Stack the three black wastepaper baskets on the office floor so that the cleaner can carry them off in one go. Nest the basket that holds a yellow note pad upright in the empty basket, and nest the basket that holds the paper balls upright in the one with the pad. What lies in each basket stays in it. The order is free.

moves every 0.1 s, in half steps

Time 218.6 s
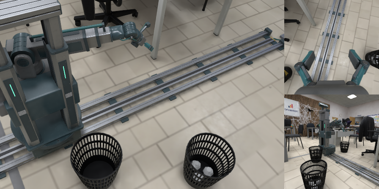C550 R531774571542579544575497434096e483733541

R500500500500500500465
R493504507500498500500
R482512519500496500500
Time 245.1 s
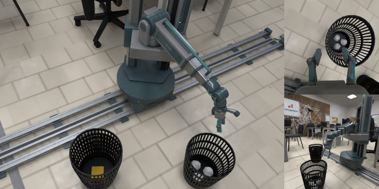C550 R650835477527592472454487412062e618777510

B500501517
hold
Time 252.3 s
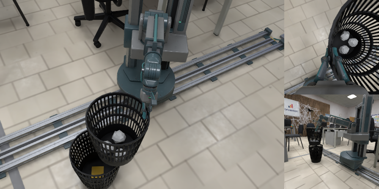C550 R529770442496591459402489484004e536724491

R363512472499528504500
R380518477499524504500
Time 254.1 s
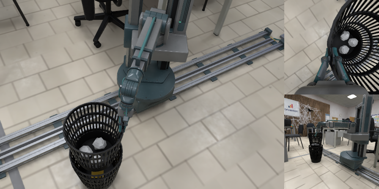C550 R505797438489591461401488499004e517744484

R499620501
R499620501
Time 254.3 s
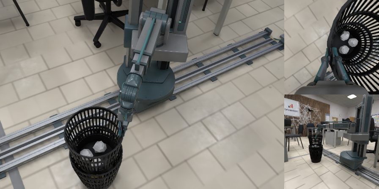C550 R505808438489591461401488499004e517752484

R499620501
R500616503
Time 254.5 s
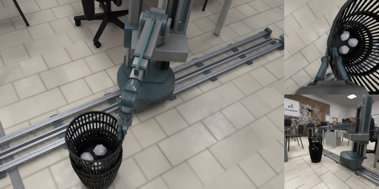C550 R505818438489591461401488499004e517760484

R500612503
R500602503
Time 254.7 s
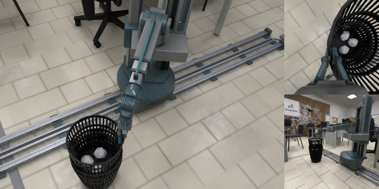C550 R505827438489591461401488500004e517768484

R499592501
R499580501
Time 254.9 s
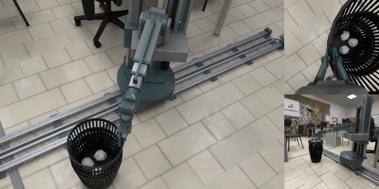C550 R505835438489592461401488500004e517775484

R499570501
R500558503
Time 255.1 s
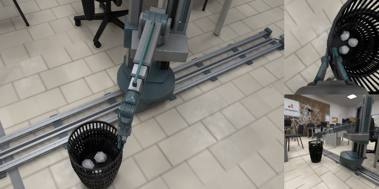C550 R505841438489592461401488500004e516780483

R501548501
R501536501
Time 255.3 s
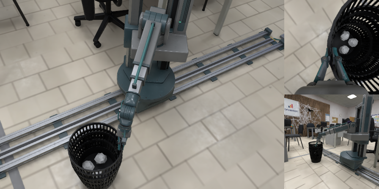C550 R505844438489592461401488500004e516784483

R500524500
R499514501
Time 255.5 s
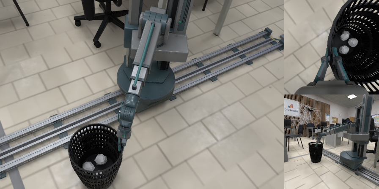C550 R505847438490591461401488499004e516786483

hold
hold
hold
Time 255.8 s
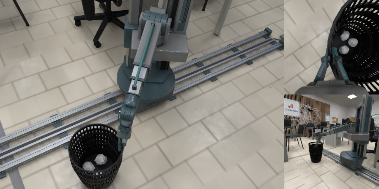C550 R505847438489591461401488499004e517787483

R497502500503502500540
R497500500503502500540
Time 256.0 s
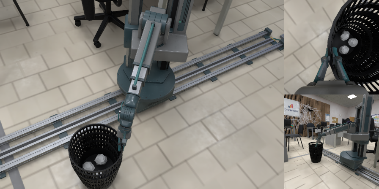C550 R505847438490591461401488500004e516787484

R497498500504502501540
R500496500501500501540
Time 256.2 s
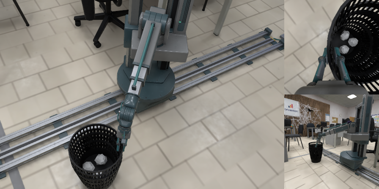C550 R505847438490592462401489500023e516787483

R500494500501500501539
R500492500
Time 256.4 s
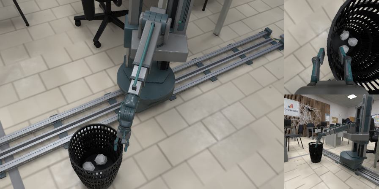C550 R505846438489592462401488500050e516786483

R500480500
R500462500
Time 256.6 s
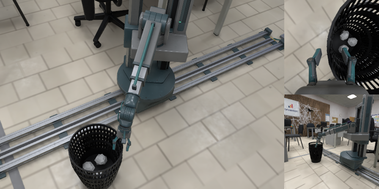C550 R505845438489592462401488500062e516785483

R501434501
R501410501
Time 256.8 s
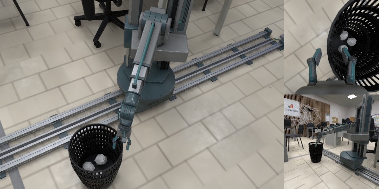C550 R505843438489592462401488500062e516782483

R503386508
R505374515
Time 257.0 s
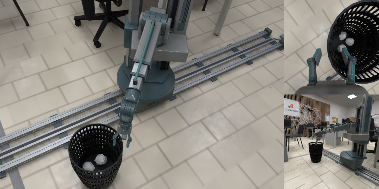C550 R505833439489592462401488500062e517775484

R507374525
R508382529
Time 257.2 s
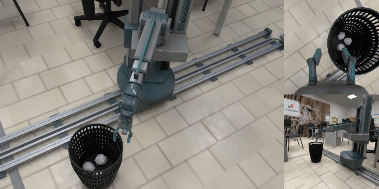C550 R505822440489592462401488500062e517766486

R508398529
R508416527
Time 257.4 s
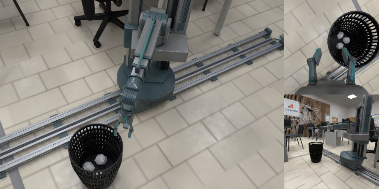C550 R506813443489592462401488500062e518758488

R507438520
R505456515
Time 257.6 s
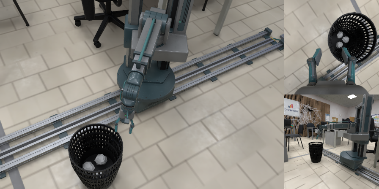C550 R507807445489592462401488500062e519753490

R503476508
R502488504
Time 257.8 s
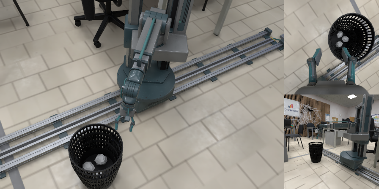C550 R507805446489592462401488500062e519751491

hold
hold
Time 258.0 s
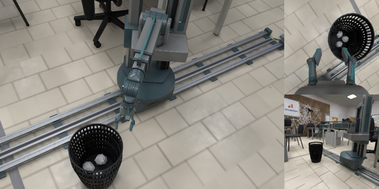C550 R507804446489592462401488500062e519751492

hold
hold
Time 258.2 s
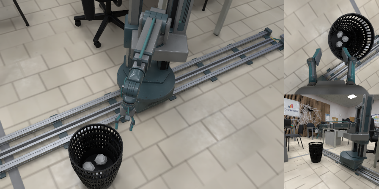C550 R507804446489592462401488500062e519751492

hold
hold
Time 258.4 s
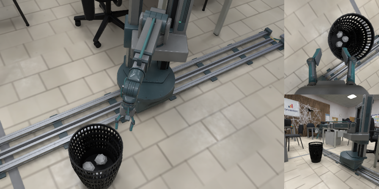C550 R507804446489592462401488500062e519751492

hold
hold
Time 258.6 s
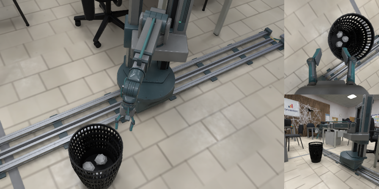C550 R507804446489592462401488500062e519751492

done
